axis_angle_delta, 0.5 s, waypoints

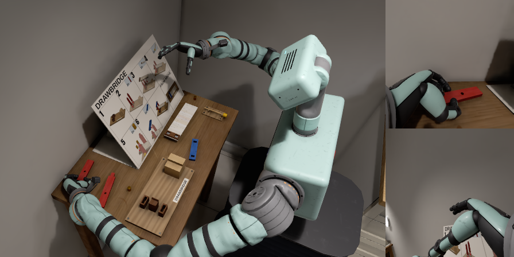R 497 -91 1147, 2 98 -18, 93 5 35, 81, tips 13 -10 103, 18 89 104, 3 90 105. L 682 239 807, 15 -77 -62, -98 -18 0, 10, tips 15 -23 91, 15 -55 92, 5 -37 57. Base. Camera 169 662 1842, 19 -60 -78, -91 -40 8

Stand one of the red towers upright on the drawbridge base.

right position: 0.0 0.0 0.0; rotation: 0.95 0.30 -0.01 0.4
left position: -0.1 -0.1 2.2; rotation: -0.99 -0.12 -0.01 0.2; gripper: 0.0; thumb: 0.0 -0.3 -0.2; index: 0.0 0.4 -0.1; middle: 0.0 0.0 -0.3
base: 0.0 0.0 0.0
